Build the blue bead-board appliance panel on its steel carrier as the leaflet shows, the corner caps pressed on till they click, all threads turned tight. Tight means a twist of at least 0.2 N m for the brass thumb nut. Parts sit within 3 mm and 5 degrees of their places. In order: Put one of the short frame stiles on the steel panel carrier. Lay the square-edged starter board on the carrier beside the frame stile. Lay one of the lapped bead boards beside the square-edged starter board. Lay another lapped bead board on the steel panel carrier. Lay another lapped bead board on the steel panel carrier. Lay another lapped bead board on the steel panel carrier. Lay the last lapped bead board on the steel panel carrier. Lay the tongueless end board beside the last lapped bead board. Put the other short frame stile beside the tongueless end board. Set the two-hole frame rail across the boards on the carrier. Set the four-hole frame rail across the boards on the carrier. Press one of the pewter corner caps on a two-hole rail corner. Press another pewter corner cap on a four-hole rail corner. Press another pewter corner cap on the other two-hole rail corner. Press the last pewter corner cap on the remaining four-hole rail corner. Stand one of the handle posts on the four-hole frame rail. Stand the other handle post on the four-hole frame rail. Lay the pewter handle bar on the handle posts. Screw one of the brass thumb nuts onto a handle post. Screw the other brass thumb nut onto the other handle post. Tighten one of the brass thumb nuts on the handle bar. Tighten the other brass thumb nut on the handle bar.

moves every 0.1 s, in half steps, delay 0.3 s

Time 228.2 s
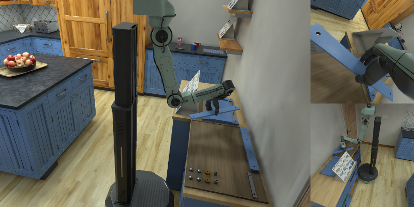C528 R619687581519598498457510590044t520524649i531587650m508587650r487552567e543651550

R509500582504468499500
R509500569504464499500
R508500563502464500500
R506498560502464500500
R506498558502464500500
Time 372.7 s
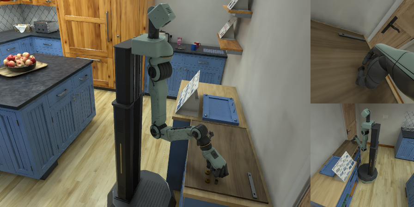C528 R601722462509600501562495422014t522533629i523580631m508552589r487548579e521706538

hold
Rt500501500i500498500
Rt500504500i501495500
Ri501495500
Rt500504500i501495500
Ri501495500
Ri501495500
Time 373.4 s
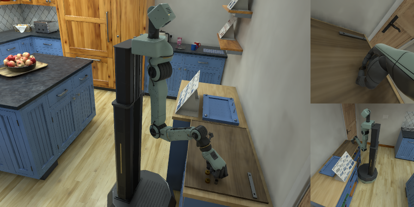C528 R601723462509600500562495422011t522535629i523577631m508552589r487548579e521706539

Rt499502500i500495500
Rt500499499i500498499
Rt500503498i500496497m500500498r500500498
Rt501506497i501493496m500500496r500500496
Rt501508497i501492496
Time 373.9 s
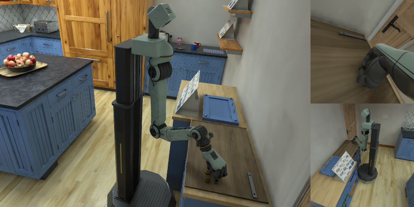C528 R601723462509600500562495422005t522538629i524571631m508552589r487548579e521706539

Rt501509497i502491496m500500496r500500496
Rt501507498i502492497m500500496r500500497
Rt500503499i501495498m500500496r500500497
Rm500500496r500501497
R501496502m500500496r500501497
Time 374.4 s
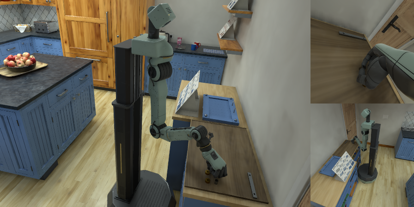C528 R601723462509600500562495422003t523539628i524571631m508552584r487548574e521706539

R502474506r500501497
R505448513t501504498i501494497m500500497r500501497
R513428532t501505498i501493497m500501497
R521424552t501506498i501493497r500501498
R531440572t500507497i501492496m500501499r500502499
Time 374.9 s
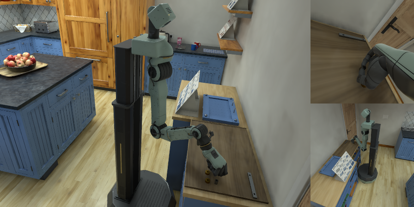C528 R601719463509600500562495422004t522539628i524570631m508552578r487550570e521706539

R539460588501496502500t501508497
R543478597501488502500t501509497i502491495
R544492599503482501500t501510496i502490494
R543498601502478499500i502489494
R543500601502474499500
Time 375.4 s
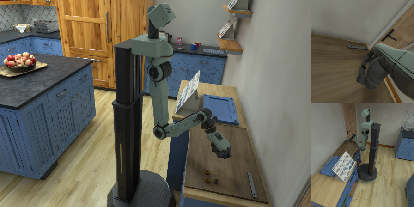C528 R609704481509600500564494423004t523539628i524570631m508554576r487552567e527705537

R545500601502474499500
R545500601502472499500
R545502601502470499500
R545502601502468499500
R545500601502468499500
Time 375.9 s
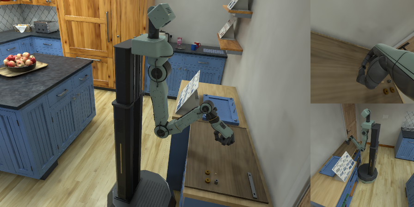C528 R621703509508600501579494439004t523539628i524570631m508554576r487552567e528705541

R545498601504468499500
R543500601504466499500
R543500601502466499500
R545500601502466499500
R545500602502466499500
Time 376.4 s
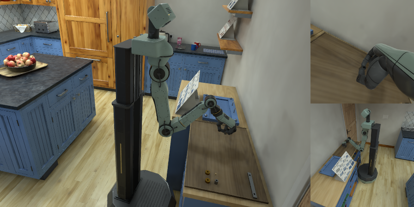C528 R633703536507600504593494464004t523539628i524570631m508554576r487552567e533704543

R545500602502464499500
R545500601502464499500
R545500601502466499500
R545500601502466499500
R545500601502466499500
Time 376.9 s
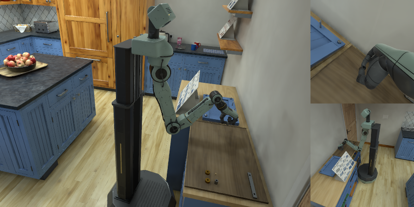C528 R645703564505600506600495496004t523539628i524570631m508554576r487552567e544702548

R545500602504468499500
R543498601504470499500
R543498601501470497500
R545500602501470497500
R545500602502472499500
